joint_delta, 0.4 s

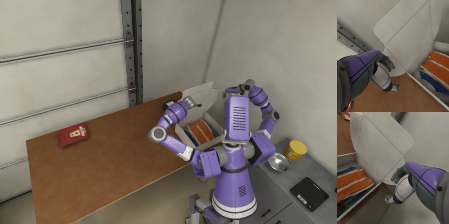R joints 120 58 -57 95 91 -88 6, 537 -253 364, 0 0 -100, 85 52 0, 49, tips 15 15 125, 21 79 125, 4 79 126, -13 80 122. L joints 151 54 -91 117 88 -83 57, 482 158 364, 0 0 -100, -99 12 0, 49, tips 15 -15 125, 21 -79 126, 4 -79 126, -12 -79 122. Torso joints 407. Base. Camera -447 664 1390, 66 -28 -70, -31 -95 8

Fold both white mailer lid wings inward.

R590409446387411463610501t500500500i500500500m500500500r500500500 L518441529417486389592501t500501500i500499500m500500500r500499500 B500500500
